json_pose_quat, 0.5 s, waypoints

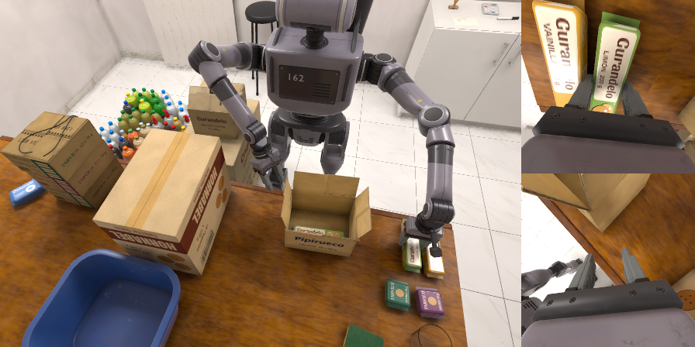R 491 -46 110, 24 36 -90, 85 -53 1, 49. L 573 440 31, 0 -1 -100, 2 -100 1, 53. Camera 1087 119 970, -57 -21 -79, -27 96 -6
{"right": {"position": [0.491, -0.046, 0.110], "rotation": [0.102, -0.851, -0.476, -0.197], "gripper": 0.049}, "left": {"position": [0.573, 0.440, 0.031], "rotation": [0.004, 1.000, 0.009, -0.001], "gripper": 0.053}}

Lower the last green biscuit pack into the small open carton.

{"right": {"position": [0.491, -0.046, 0.109], "rotation": [0.101, -0.851, -0.477, -0.198]}, "left": {"position": [0.573, 0.441, 0.034], "gripper": 0.039}}
